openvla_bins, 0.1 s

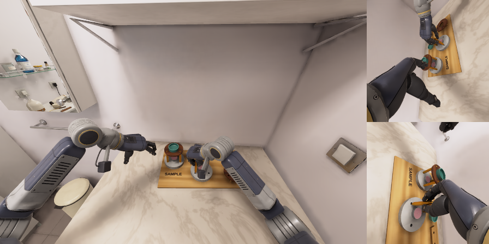R 63 207 612, 17 68 71, -83 -29 47, 7, tips 15 34 125, 24 55 126, 6 56 126, -9 40 63, -21 39 57. L -184 149 524, -10 67 74, -90 26 -36, 96, tips 15 12 123, 23 -106 124, 6 -106 125, -10 -40 66, -21 -39 60. Base. Camera 609, 0 -85 -53

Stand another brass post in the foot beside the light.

128 129 128 128 128 128 0 128 128 128 128 128 128 128 128 128 128 128 128 128 128 128 128 128 128 128 128 128 255 128 128 128 128 128 128 128 128 128 128 128 128 128 128 128 128 128 128
